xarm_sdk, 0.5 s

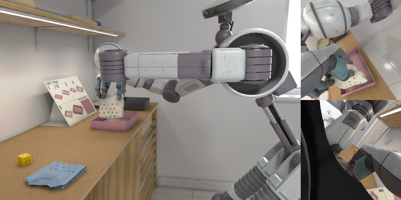R 779 -312 185, 0 26 -96, 6 96 26, 1, tips 22 50 152, 30 72 154, 6 70 153. L 678 -305 183, -1 18 -98, 1 98 18, 2, tips 22 -45 153, 31 -68 154, 6 -67 155. Base. Camera 281 1144 428, 15 -97 -17, -99 -15 0
right.set_servo_cartesian([778.6, -312.5, 185.0, 164.8, -0.6, 176.9])
right.set_gripper_position(8)
right.move_thumb(22.4, 49.6, 151.6)
right.move_index(30.2, 72.1, 153.9)
right.move_middle(5.8, 70.3, 153.2)
left.set_servo_cartesian([677.5, -304.6, 182.9, 169.5, -0.4, 179.7])
left.set_gripper_position(15)
left.move_thumb(22.0, -45.0, 152.7)
left.move_index(30.9, -67.9, 154.1)
left.move_middle(5.8, -67.1, 154.6)
base.move(0.0, 0.0, 0.0)

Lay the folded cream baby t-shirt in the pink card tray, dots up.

right.set_servo_cartesian([778.2, -315.9, 148.2, 164.8, -0.6, 176.9])
right.set_gripper_position(0)
right.move_thumb(25.0, 72.9, 141.5)
right.move_index(29.4, 55.3, 147.7)
right.move_middle(6.3, 64.1, 150.5)
left.set_servo_cartesian([677.3, -307.5, 145.9, 169.5, -0.3, 179.7])
left.set_gripper_position(0)
left.move_thumb(25.2, -73.6, 141.1)
left.move_index(29.3, -50.1, 146.2)
left.move_middle(6.5, -57.5, 150.1)
base.move(0.0, 0.1, 0.0)
